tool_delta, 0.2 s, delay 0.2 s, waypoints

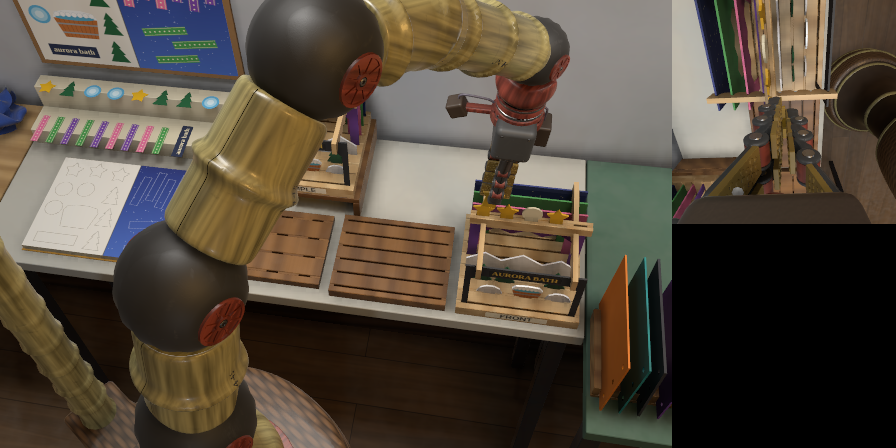R 183 934 735, -6 100 2, -19 1 -98, 2. Base. Camera 1172, -5 81 59, 100 6 0

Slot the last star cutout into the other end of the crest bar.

R608480493500498500498 B501500500
